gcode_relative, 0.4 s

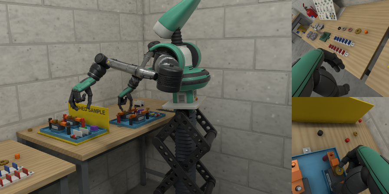R 358 -13 90, -9 -5 -99, 90 42 -10, 22, tips 15 21 124, 15 72 125, 6 44 74, -10 40 66, -21 39 59. L 313 499 224, 0 0 -100, -71 -71 0, 36, tips 15 -21 125, 23 -72 126, 7 -72 126, -10 -40 66, -22 -39 59. Base. Camera -405 1478 502, 38 -90 -20, -92 -38 -3

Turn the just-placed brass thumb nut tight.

T1 G91 G1 X2.9 Y4.3 Z-6.9 A0.1 B0.0 C-38.9 S21.9
T2 G91 G1 X0.0 Y0.0 Z0.0 A0.0 B0.0 C0.0 S35.9
